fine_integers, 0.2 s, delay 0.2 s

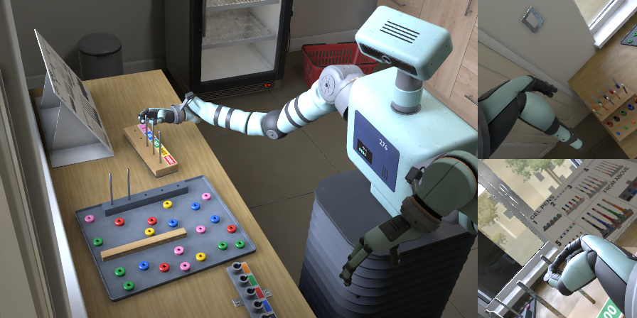R 535 -553 120, 66 75 8, 75 -66 0, 0, tips 19 32 90, 16 44 92, 5 38 53. L 402 392 425, 0 0 -100, -100 0 0, 81, tips 13 10 103, 18 -89 104, 3 -90 105. Base. Camera 889 870 1137, -34 -71 -62, -92 39 6
53503,-55313,11967,-16411,-7420,-17760,0,1921,3207,9033,1603,4368,9193,525,3757,5269,40196,39177,42511,22221,-22205,27,8060,1267,1034,10330,1784,-8904,10426,343,-8953,10525,0,0,0

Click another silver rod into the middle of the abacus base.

53634,-55356,11271,-16445,-7327,-17641,47,1929,3018,9045,1568,4526,9203,524,3764,5267,40469,38888,42562,22224,-22214,-26,8060,1267,1034,10330,1784,-8904,10426,343,-8953,10525,2,4,2
